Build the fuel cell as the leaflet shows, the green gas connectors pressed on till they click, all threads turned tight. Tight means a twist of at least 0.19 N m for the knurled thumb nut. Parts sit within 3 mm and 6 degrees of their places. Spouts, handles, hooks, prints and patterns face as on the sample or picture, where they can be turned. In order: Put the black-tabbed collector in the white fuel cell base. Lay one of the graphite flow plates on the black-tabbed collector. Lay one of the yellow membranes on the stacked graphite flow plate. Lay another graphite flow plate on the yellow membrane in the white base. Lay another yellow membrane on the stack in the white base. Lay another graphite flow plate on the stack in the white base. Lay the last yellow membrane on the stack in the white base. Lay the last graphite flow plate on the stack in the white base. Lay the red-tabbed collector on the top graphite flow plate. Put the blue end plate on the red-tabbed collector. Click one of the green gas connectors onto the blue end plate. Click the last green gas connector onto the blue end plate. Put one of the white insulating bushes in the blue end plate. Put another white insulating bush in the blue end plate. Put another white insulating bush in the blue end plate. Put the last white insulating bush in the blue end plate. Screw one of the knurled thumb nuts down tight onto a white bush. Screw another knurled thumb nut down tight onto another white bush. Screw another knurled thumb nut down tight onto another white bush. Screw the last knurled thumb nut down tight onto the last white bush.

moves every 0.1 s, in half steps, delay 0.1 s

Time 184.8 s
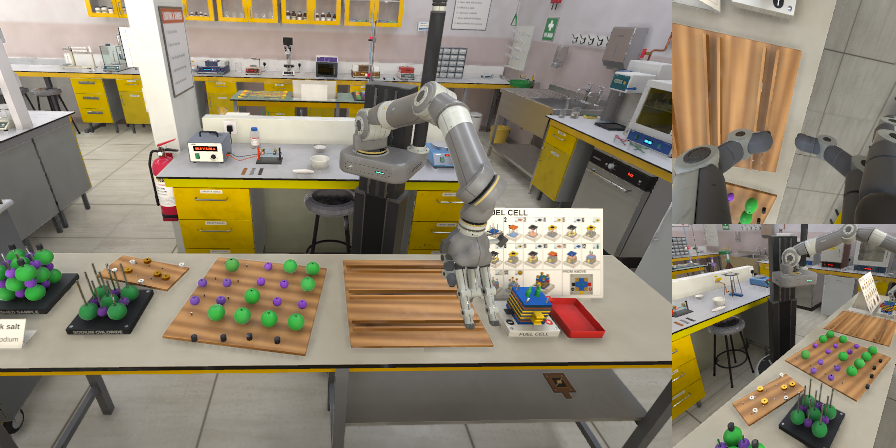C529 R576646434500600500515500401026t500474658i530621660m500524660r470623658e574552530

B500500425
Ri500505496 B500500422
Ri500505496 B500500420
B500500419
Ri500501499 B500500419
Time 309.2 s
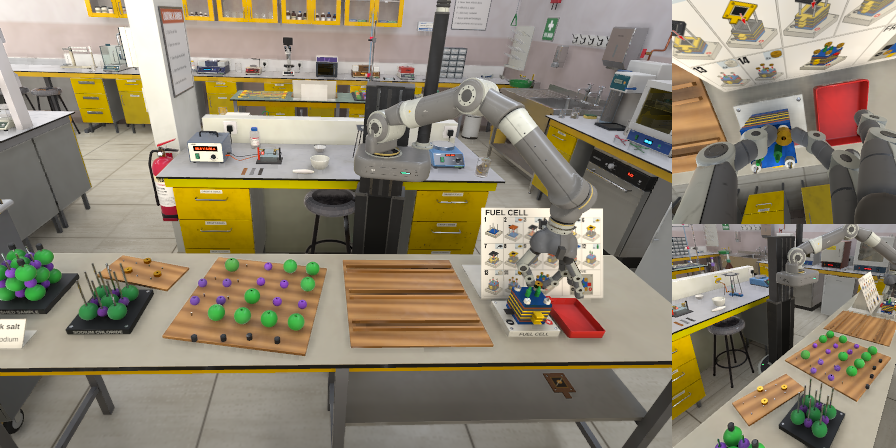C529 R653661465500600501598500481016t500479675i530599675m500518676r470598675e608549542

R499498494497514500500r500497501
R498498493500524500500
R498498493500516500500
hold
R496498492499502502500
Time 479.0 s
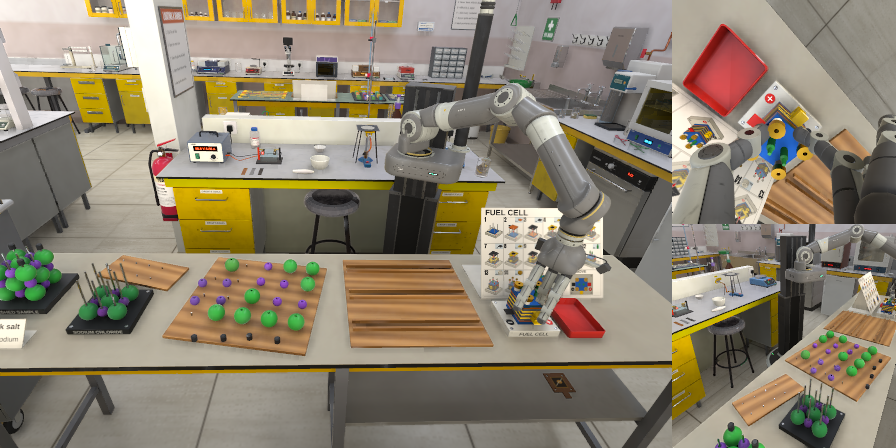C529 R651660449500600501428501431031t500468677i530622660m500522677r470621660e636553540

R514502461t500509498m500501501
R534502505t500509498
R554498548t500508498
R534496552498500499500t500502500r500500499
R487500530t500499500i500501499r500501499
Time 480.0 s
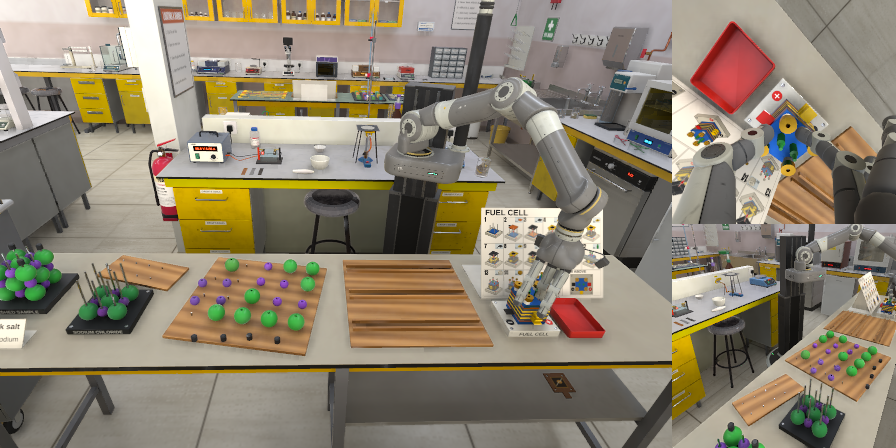C529 R651659453500600499428500431027t500474676i530624657m500524678r470620661e637549542

R510502460m500500501
R514498458t500506499m500501501
R513500462t500508498r500503497
R535502503t500509498r500503497
R554500548t500508498r500503497e541478535
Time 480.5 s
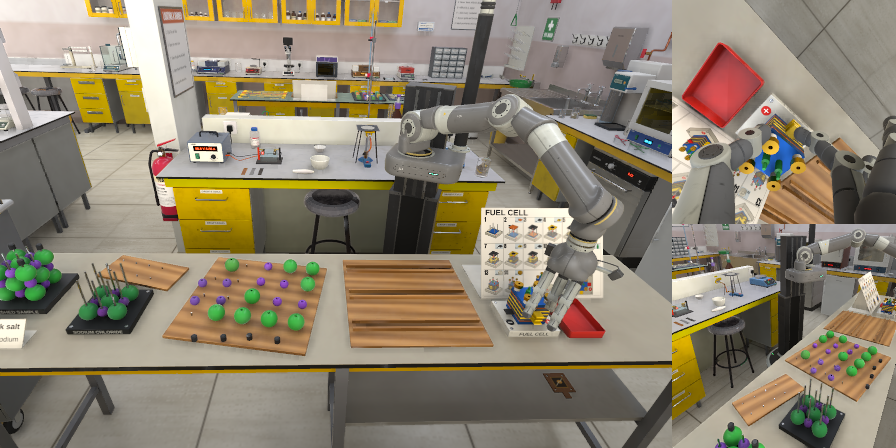C529 R654660443500600500427500431028t500472676i530624657m500524678r470619662e634560535

R532496551t500502500r500506494
R487496530t500499500
R460502520
R445502527
R452498512m500492498
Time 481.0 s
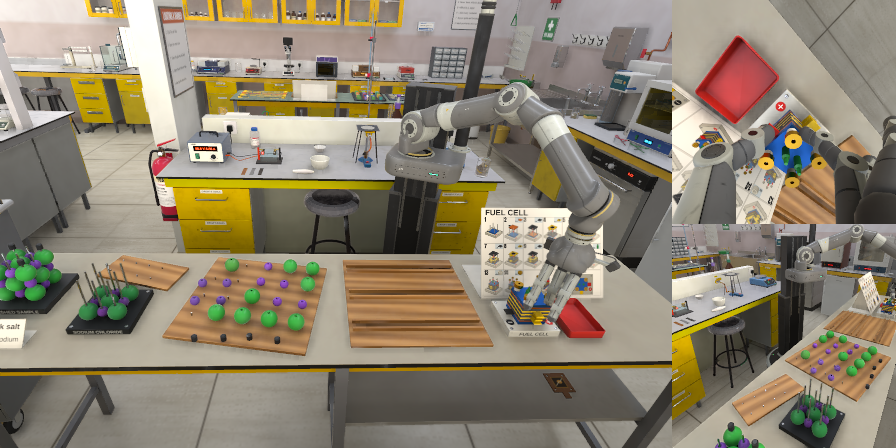C529 R655660452500600500428500431033t500475675i530624657m500531680r470619662e639552542

R463498475m500492498
R486506458m500498499
R510502460
R512498457m500501500
R513502462t500508499
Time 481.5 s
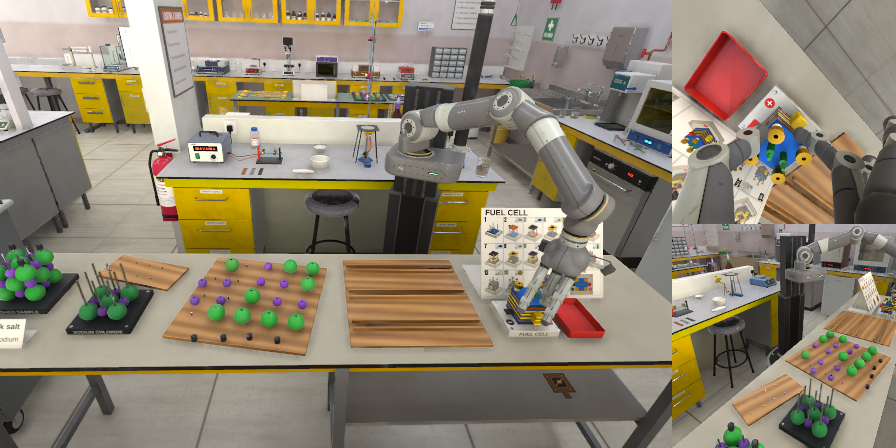C529 R652659447500600500428501431032t500467677i530624657m500523677r470619662e635555538

R535502503t500509499
R554498548t500508499
R532496551t500502499
R487498530t500499500
R460502520m500499500
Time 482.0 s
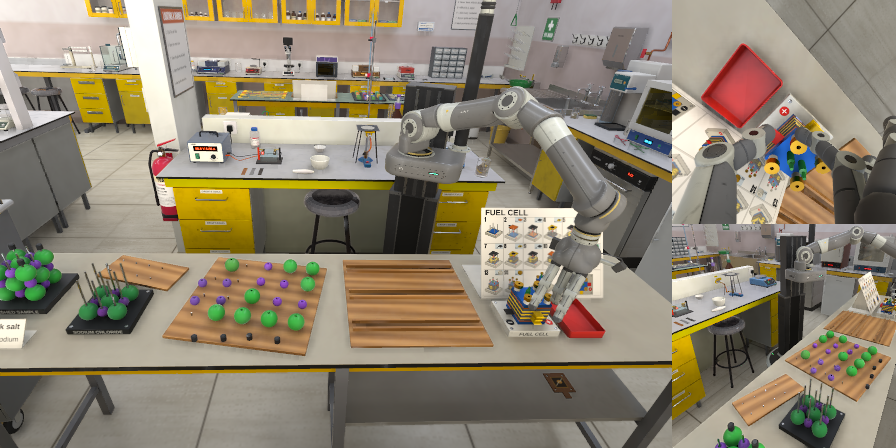C529 R660659451500600499428500431026t500476676i530624657m500526678r470619662e639555540

R447502528
R452498512m500492499
R463498475m500492498
R485506457m500497499
R508502459m500499500
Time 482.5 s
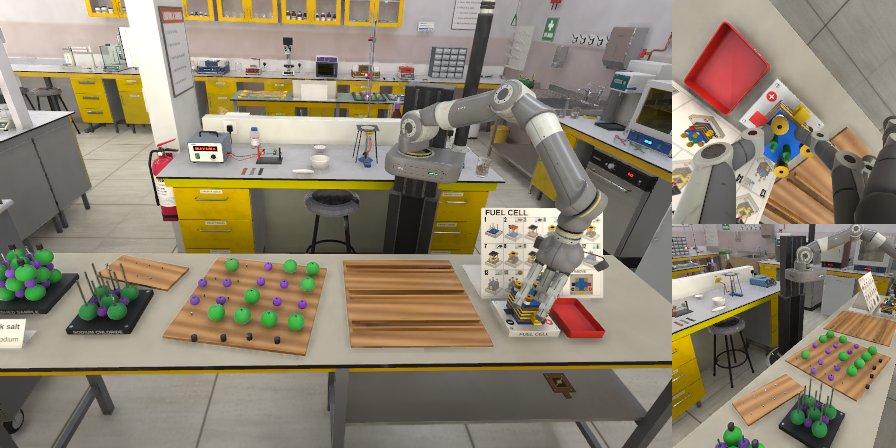C529 R650660450500600500427501431029t500471677i530624657m500523678r470619662e636551541

R512498457m500501501
R513500462t500508498
R535500503t500509498m500501500
R554498548t500508498e541478535
R531498553t500502500
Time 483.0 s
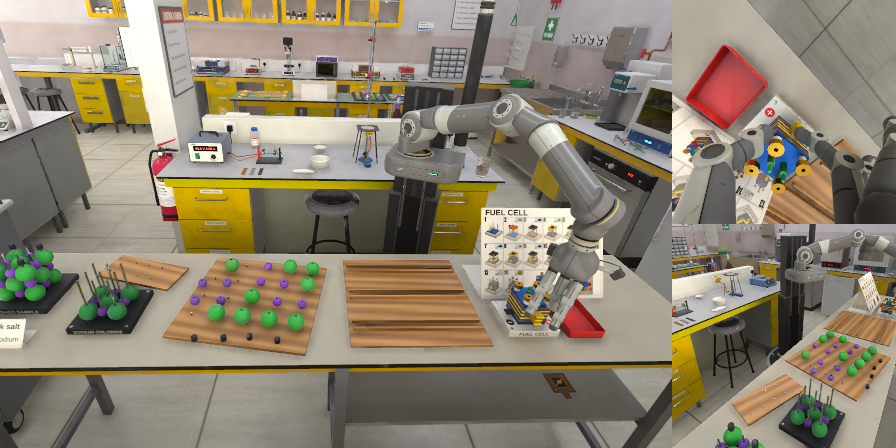C529 R657660446500600501427501431026t500474676i530624657m500524678r470619662e635560536

R487498528t500499500
R459502502
R448502496t500498500m500497499
R470498500m500495499
Rm500498500
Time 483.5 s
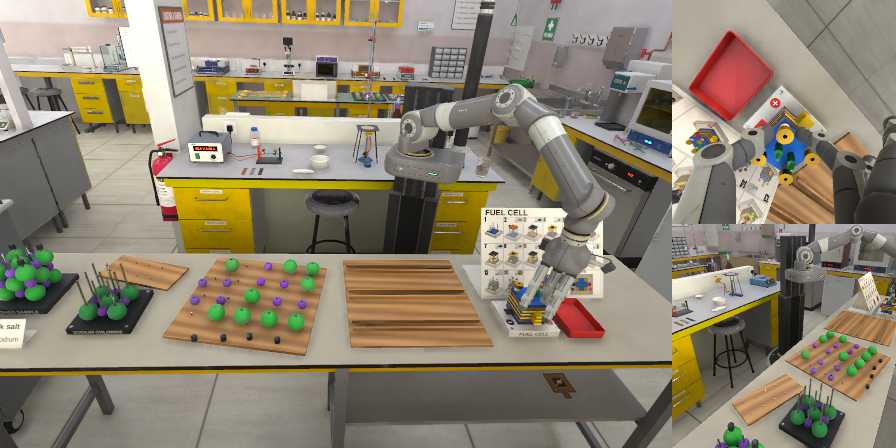C529 R653660450500600500427500431027t500474676i530624657m500525678r470619662e637553540

R501502498
hold
hold
hold
R500500517
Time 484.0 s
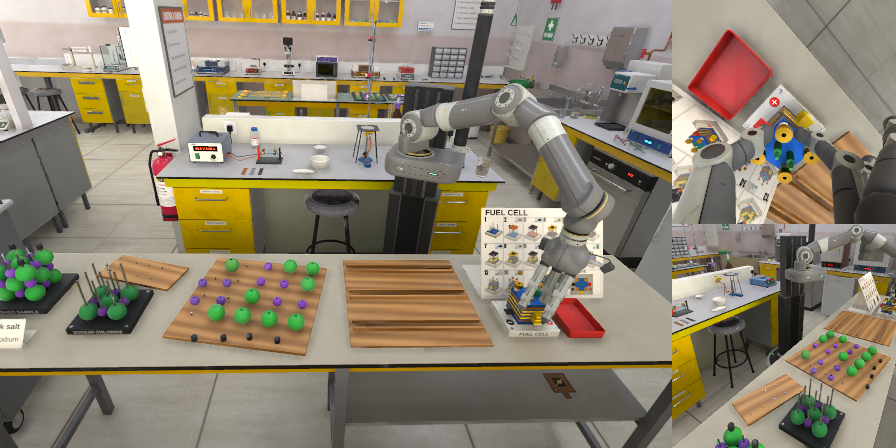C529 R653660450500600500427500431026t500474676i530624657m500524678r470619662e637553540

R497500530
R483498510
R471500476
R484502458
R508502459
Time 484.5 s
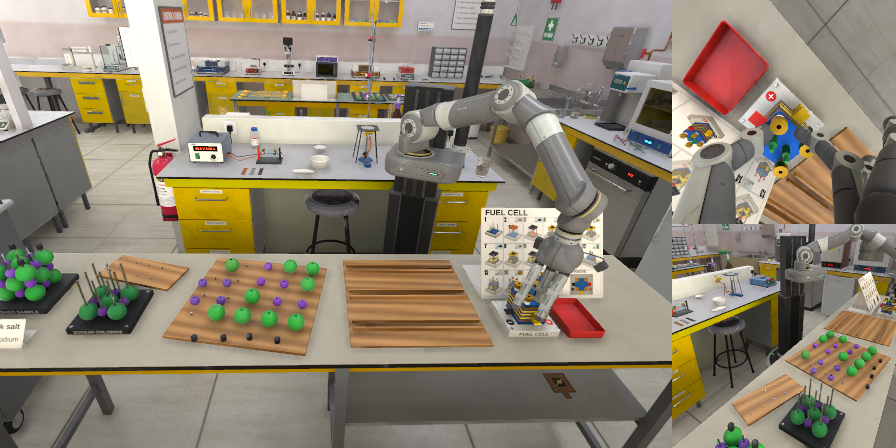C529 R650660450500600500427501431030t500471676i530624657m500524678r470619662e636551541

R515500456t500506499
R516502462t500509498
R535502503t500510498
R554500548t500509498
R534496552t500502500
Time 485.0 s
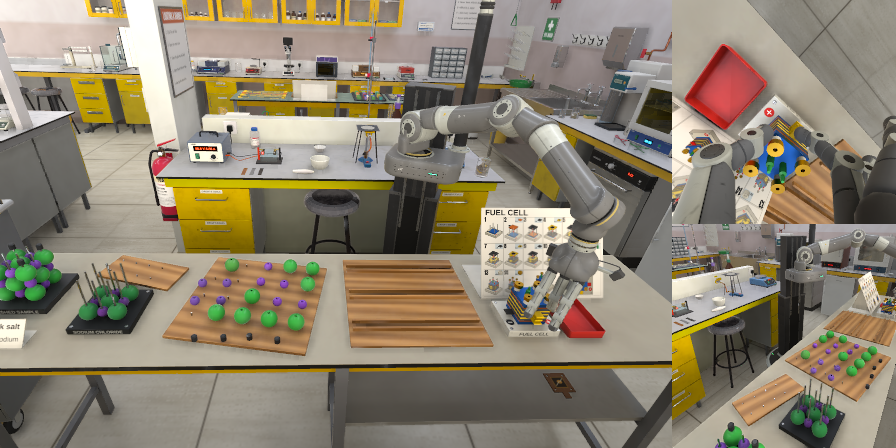C529 R657660446500600500427501431026t500474676i530624657m500524678r470619662e635560536

R489498532t500499501
R459500522t500497501
R445502527
R450500510m500492498
R463498475t500499500m500492498
